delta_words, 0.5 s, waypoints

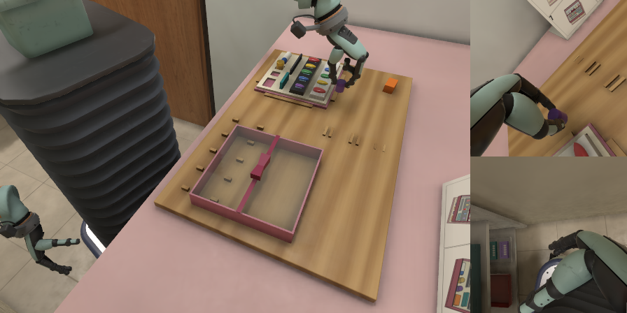R -427 704 312, 88 47 -3, -44 80 -41, 81, tips 13 -10 103, 18 89 104, 3 90 105. L 224 372 553, 0 100 0, -90 0 44, 8, tips 13 -24 104, 13 -51 105, 6 -37 53. Base. Camera 1255, -2 74 67, 100 2 0

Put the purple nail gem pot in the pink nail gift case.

R right 0t500500500i500500500m500500500 L left 99 up 4 away 93 tipaway 0 close 8t501492498i501507498m500500500 B500500500
